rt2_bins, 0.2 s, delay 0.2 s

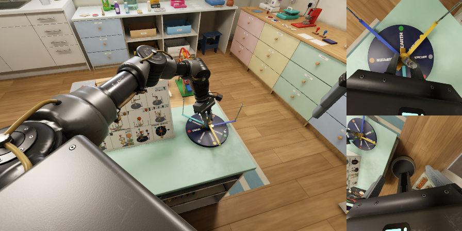R 442 -120 471, 0 0 -100, 0 -100 0, 110. L 635 200 73, -8 -45 -89, -99 17 0, 30. Base. Head 36 48. Camera 114 47 683, 54 39 -74, 59 -81 0

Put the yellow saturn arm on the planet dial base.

0 128 128 128 128 128 128 0 128 128 127 128 128 128 207 128 128 128 128 128
